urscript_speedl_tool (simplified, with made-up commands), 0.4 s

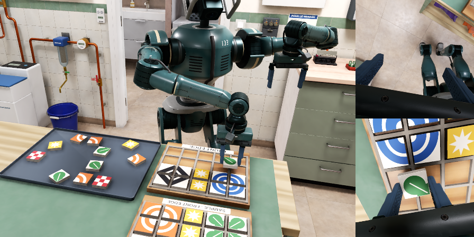R 196 578 824, -1 100 0, -99 -1 13, 47. L 428 396 1078, 1 100 0, -100 1 -5, 110. Base. Camera 640, 1 46 89, 100 -3 0

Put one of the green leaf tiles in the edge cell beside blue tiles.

right: speedl(in_tool([-0.011, -0.064, 0.003, -0.01, -0.01, 0.15]), a=5)
right: rq_move(167)
left: speedl(in_tool([0.000, 0.000, 0.000, 0.00, 0.00, 0.00]), a=5)
left: rq_move(0)
set_base([0.000, 0.000, 0.000])
